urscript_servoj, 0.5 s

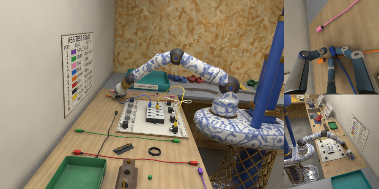R joints 9 61 -7 69 -65 29 -83, 739 -280 20, 43 -61 -66, -39 54 -75, 26, tips 0 -22 146, 18 11 146, -18 9 145. Torso joints 520. Base. Camera 524 1164 516, 2 -95 -31, -100 -5 8
servoj([0.1516, 1.0628, -0.1198, 1.1972, -1.1343, 0.5055, -1.4428])
rq_move(209)
set_thumb([0.000, -0.022, 0.146])
set_index([0.018, 0.011, 0.146])
set_middle([-0.018, 0.009, 0.145])
set_torso([0.520])
set_base([0.000, 0.000, 0.0000])

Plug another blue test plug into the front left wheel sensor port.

servoj([0.1624, 1.0760, -0.1185, 1.1816, -1.1374, 0.4909, -1.4528])
rq_move(203)
set_index([0.018, 0.011, 0.147])
set_middle([-0.020, 0.013, 0.148])
set_base([0.000, 0.000, 0.0003])
